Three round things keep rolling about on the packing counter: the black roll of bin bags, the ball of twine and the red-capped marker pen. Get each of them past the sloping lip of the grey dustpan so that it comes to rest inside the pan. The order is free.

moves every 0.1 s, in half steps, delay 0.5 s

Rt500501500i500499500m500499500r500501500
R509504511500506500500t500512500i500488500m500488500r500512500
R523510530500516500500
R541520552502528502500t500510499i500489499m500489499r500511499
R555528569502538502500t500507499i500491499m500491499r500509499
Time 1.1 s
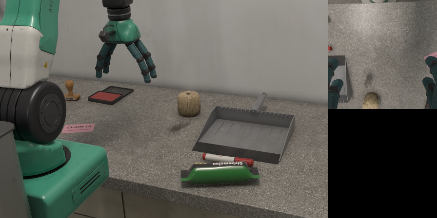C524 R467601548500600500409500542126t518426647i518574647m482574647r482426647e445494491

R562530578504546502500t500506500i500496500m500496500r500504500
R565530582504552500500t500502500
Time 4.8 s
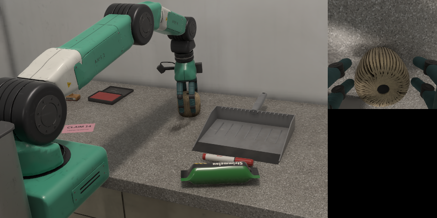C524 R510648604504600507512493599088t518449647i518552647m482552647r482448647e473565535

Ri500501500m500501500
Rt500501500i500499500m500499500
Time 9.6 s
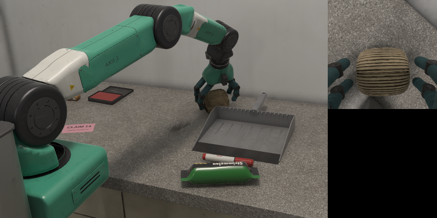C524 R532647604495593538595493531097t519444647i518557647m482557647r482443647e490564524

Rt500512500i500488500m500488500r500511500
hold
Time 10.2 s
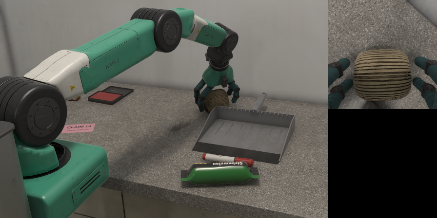C524 R532649605495592538595493531097t519444647i518557647m482557647r482444647e490567525

Rt500507500i500500499m500500499r500499500
Rt500500499i500497500m500497500r500503500
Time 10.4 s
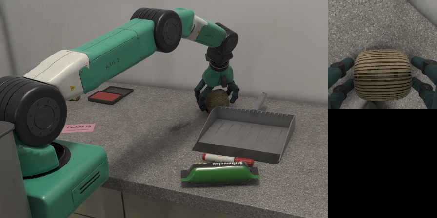C524 R532649605495592538595493531080t519452647i518549647m482549647r482451647e490567525

Rt500504499i500488499m500488499r500512498
Rt500511498i500478497m500478497r500521496
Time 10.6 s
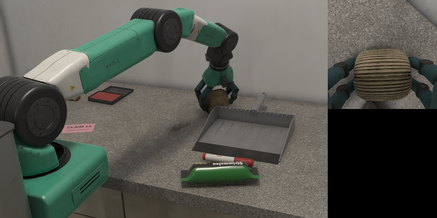C524 R532649605495592538595493531069t519456647i518541647m482541647r482458647e490567525

Rt500516498i500475495m500475495r500526495
Rr500526495
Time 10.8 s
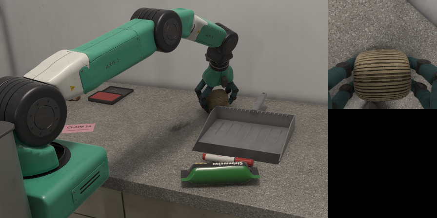C524 R532649605495592538595493531066t519458647i518541647m482541647r482459647e490567525

R500484500i500477495
R500460500
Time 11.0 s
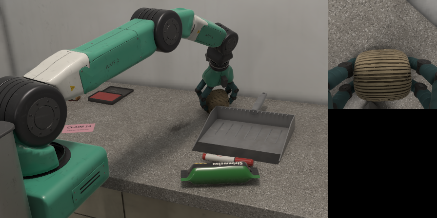C524 R532649605495592538595493531066t519459647i518540646m482541646r482459647e490567525

R500428496498494500500
R499406488492484499500
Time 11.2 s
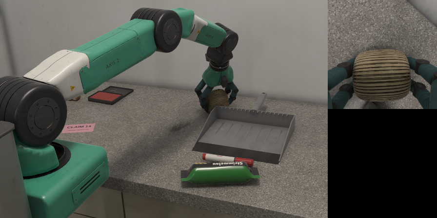C524 R532649605495592538595493531062t519460646i518538647m482538647r482460647e490567525

R499400468487472495500
R496414438483462492500
R493438410481454488500
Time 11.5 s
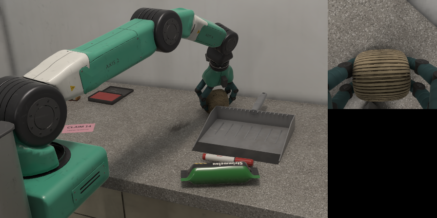C524 R532647605495592538595493531062t519460646i518538647m482538647r482460647e490565525

R491464392478450486500
R490486384478448484500
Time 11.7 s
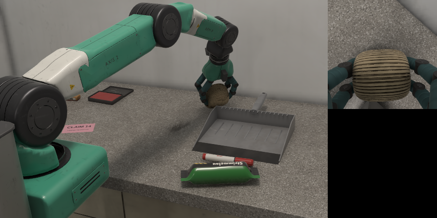C524 R532642604494593537595493532062t519460646i518538647m482538647r482460647e489563524

R490498382480448484500
R490506384482450482500
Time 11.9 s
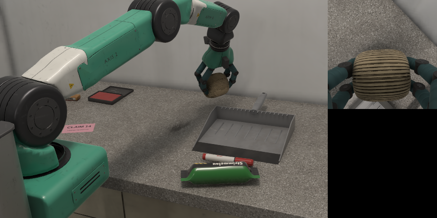C524 R532630600492595532590493543062t519460646i518538647m482538646r482460647e489554522

R491514388486454483500
R491526408488464485500
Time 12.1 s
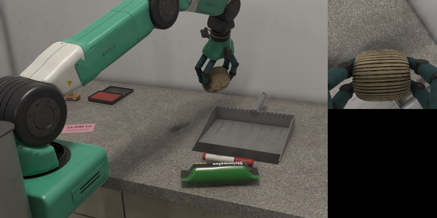C524 R531624591492597524581492557062t519460646i518538647m482538646r482460647e488544518

R494540436493476491500
R497540466495486494500
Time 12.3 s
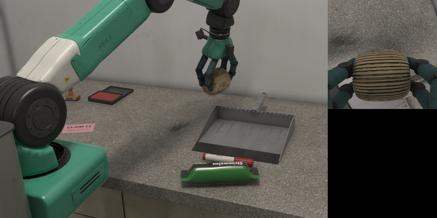C524 R530623579494599516569492572062t519460646i518538647m482538646r482460647e486535514

hold
R500504498
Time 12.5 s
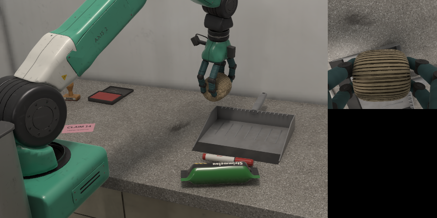C524 R529624567498599510556492583062t519460646i518538647m482538647r482460647e484527509

hold
hold
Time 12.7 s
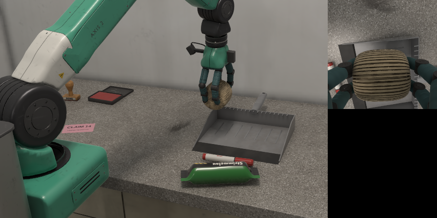C524 R529627559502600507546493589062t519460646i518538647m482538646r482460647e484524507

R500520502
R502540502
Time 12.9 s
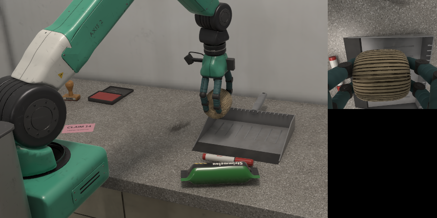C524 R529631556503600506542493591062t519460646i518538647m482538646r482460647e484525507

R502554502
R502552502500502500500
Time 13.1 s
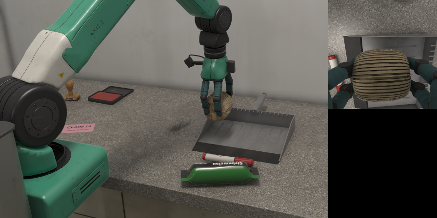C524 R529631556503600506542493591062t519460646i518538647m482538646r482460647e484525507

R500546502
R500538500
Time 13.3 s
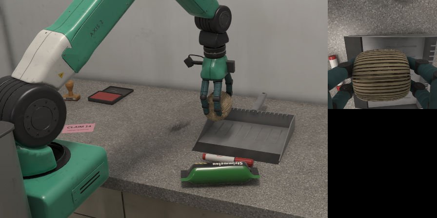C524 R529631556503600506542493591062t519460646i518538647m482538646r482460647e484525507

R500530502
R502522500
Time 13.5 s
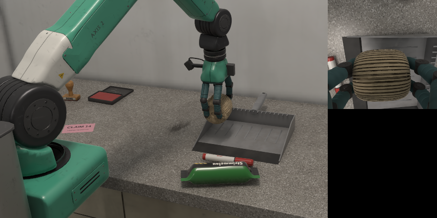C524 R529636556503600506542493591062t519460646i518538647m482538647r482460647e486528509

R500512500
hold
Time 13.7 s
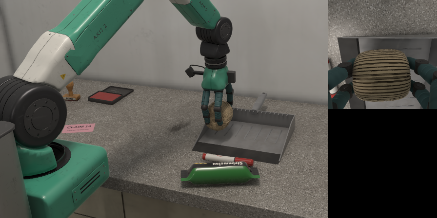C524 R529640556503600506542493590062t519460646i518538647m482538646r482460647e486530510

R500500500
hold
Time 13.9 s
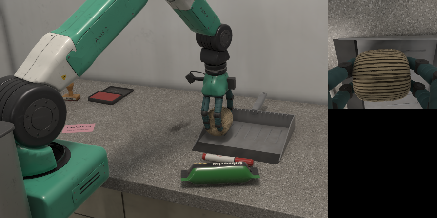C524 R529645556503600506543493590062t519460646i518538647m482538647r482460647e488533511

hold
R500500500t500507499i500488498m500488498r500513498
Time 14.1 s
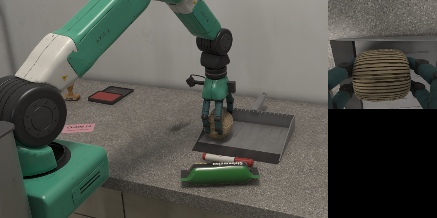C524 R529647556503600506542493590062t519460646i518538647m482538647r482460647e488534511

R500502500t500499500i500499500m500499500r500501500
Rt500498500i500502500m500502500r500498500
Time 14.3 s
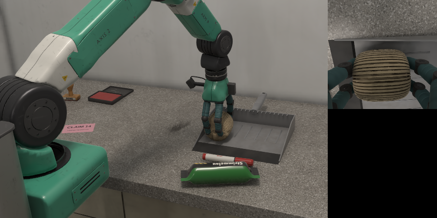C524 R529647556503600506543493590062t519460646i518538647m482538646r482460647e488534511

R500498500t500496500i500504500m500504500r500496500
R498482500t500494500i500509500m500508500r500494500
R498464500r500494500
R500442500t500498500i500505500r500497500
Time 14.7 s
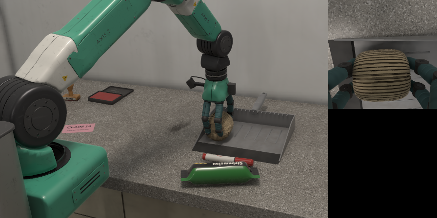C524 R529647556503600506543493590063t519459646i518538647m482539647r482460647e488534512

R500432498m500501500
R500430500
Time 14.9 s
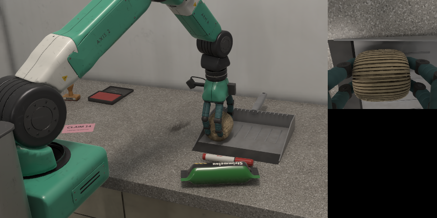C524 R529647556503600506543493590066t519457646i518540647m482540647r482458647e488534512

R500440500
R500462500
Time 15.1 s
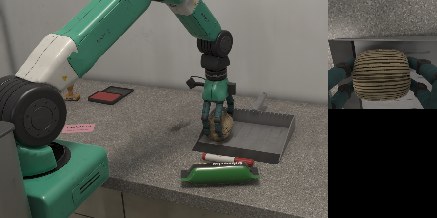C524 R529645556503600506543493590075t519454646i518544647m482544647r482455647e487532511

hold
hold
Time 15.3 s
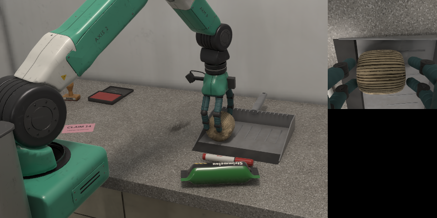C524 R529639556503600506542493590079t519452646i518547647m482547647r482453647e486529509

hold
R502500478t500512500i500488500m500488500r500512500
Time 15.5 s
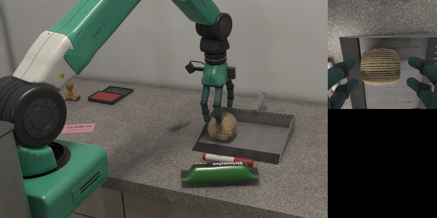C524 R529633556503600506543493590078t519453646i518547647m482547647r482453647e484525507

R503500453498498502500
R505500425496496502500t500512500i500488500m500488500r500512500
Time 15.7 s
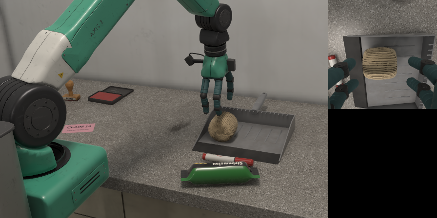C524 R529629556503600506542493590078t519453646i518547647m482547647r482453647e484524507

R507502409496496502500t500512500i500488500m500488500r500512500
R506506403494496503500t500511500i500488500m500488500r500512500
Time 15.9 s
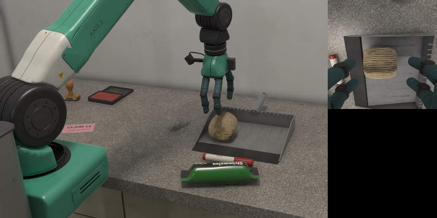C524 R529629556503600506543493590078t519453646i518547647m482547647r482453647e484524507

R506514401494496503500i500492500m500492500r500508500
R505528409494496503500t500505499i500492498m500492498r500508498
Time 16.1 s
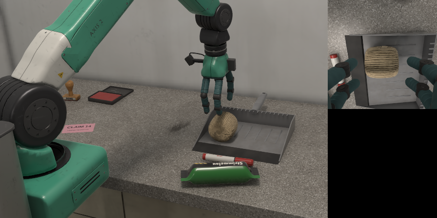C524 R529629552503600506542494590062t519462647i518539647m482539647r482461647e484523505

R504540421496496502500t500504500i500495500m500495500r500505500
R503546447496496500500t500505499i500492498m500492498r500508498
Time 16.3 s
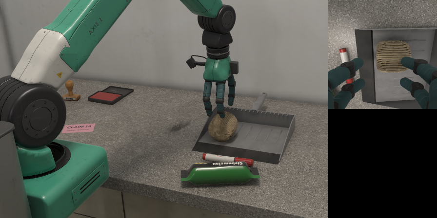C524 R530630544502600505541495591050t519468647i518534647m482533647r482466647e485520501

R501544472t500501501i500499501m500499501r500501501
R501530490498498500500t500505499i500493498m500493498r500507498
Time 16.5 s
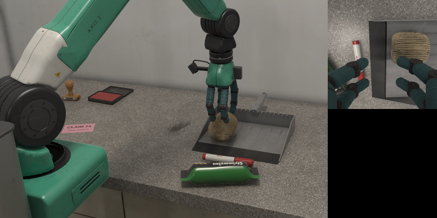C524 R530631534501600503539497592036t519474647i518527647m482527647r482473647e486517496

Rt500499501i500502501m500502501r500498501
hold
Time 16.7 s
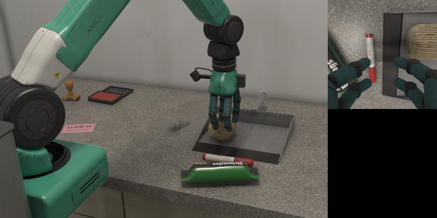C524 R531633527500600502539498592032t519476646i518524646m482524646r482476646e487517494

hold
Rt500499500
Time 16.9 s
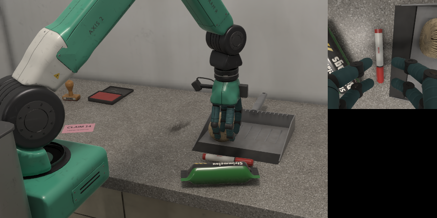C524 R531639522500600501537499593025t519479646i518520646m482520646r482480646e490519493

R500514502
R500536500
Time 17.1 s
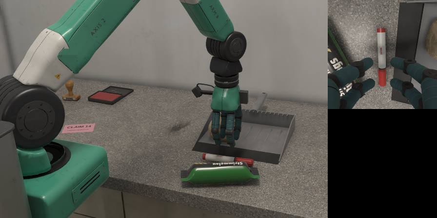C524 R531641522500600500537500593022t519481646i518518645m482518645r482482645e491520493

R498554500498500500500
R498560500
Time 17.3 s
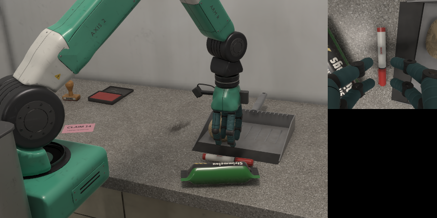C524 R531640522500600500537500593027t519478647i518521646m482521646r482479646e491520493

R500552502
R500542500
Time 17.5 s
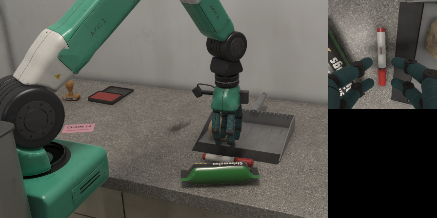C524 R531641522500600500537500593027t519478647i518522647m482521646r482478647e492520493

R500526500
hold
